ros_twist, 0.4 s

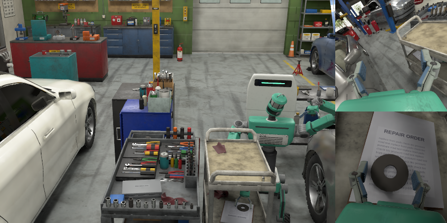R 799 -247 24, 70 -11 -71, -15 -99 0, 99. L 549 200 680, 89 -38 -26, -44 -88 -19, 116. Base. Camera 3265 -427 1643, -93 -15 -33, -16 99 0

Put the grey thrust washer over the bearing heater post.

right_twist: {linear: {x: 0.001, y: 0.000, z: 0.000}, angular: {x: 0.00, y: -0.01, z: -0.01}}
right_gripper: {position: 0.089}
left_twist: {linear: {x: 0.000, y: 0.000, z: 0.000}, angular: {x: 0.00, y: 0.00, z: 0.00}}
left_gripper: {position: 0.116}
cmd_vel: {linear: {x: 0.000, y: 0.000}, angular: {z: 0.000}}
